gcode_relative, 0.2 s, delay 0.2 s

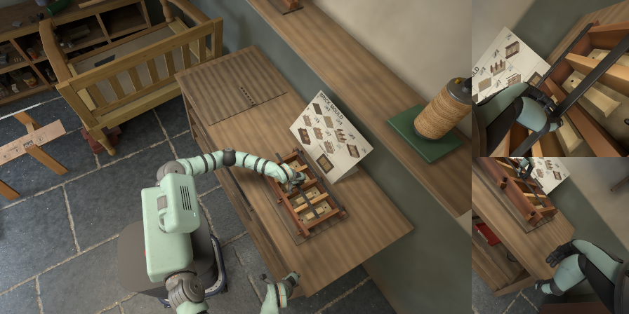R 475 -271 143, -1 1 -100, 94 34 0, 36, tips 13 15 105, 17 63 105, 4 64 106. L 673 154 95, 1 0 -100, -98 -21 -1, 14, tips 13 -24 104, 18 -51 105, 3 -51 105. Base. Camera 238 -344 1388, 11 48 -87, 97 -23 0

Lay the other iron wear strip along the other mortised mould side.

T1 G91 G1 X0.0 Y0.0 Z0.0 A0.0 B0.0 C0.0 S36.4
T2 G91 G1 X-0.6 Y-0.5 Z11.3 A0.0 B0.0 C0.0 S0.0
